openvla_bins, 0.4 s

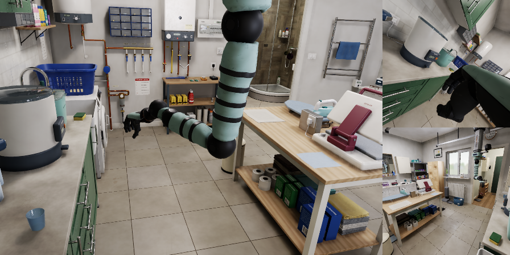R -276 24 1287, -28 78 56, -66 -58 47, 34, tips 15 22 124, 23 71 125, 5 72 126, -13 71 122, -33 73 110. Base. Camera 872, 4 -93 -37

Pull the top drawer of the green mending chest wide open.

128 128 128 128 128 128 90 128 128 128 128 128 128 128 128 128 128 128 128 128 128 128 71 41 173
